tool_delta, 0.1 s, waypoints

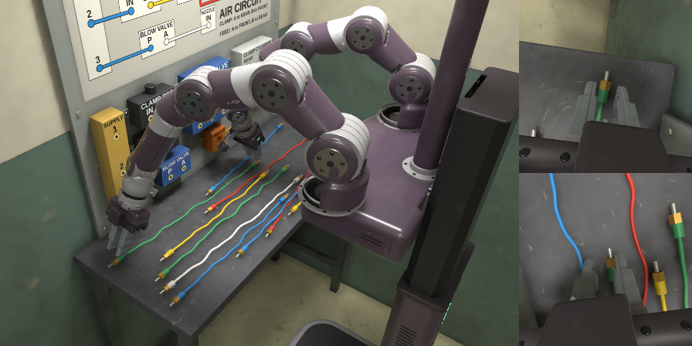R 6 824 1239, 24 91 34, 79 2 -62, 22. L -324 819 802, -33 90 -27, -79 -10 61, 22. Base. Camera 1693, 2 59 81, 100 -3 0

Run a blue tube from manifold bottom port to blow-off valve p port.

R498499502501500500500 L500502503500500500500 B501500500
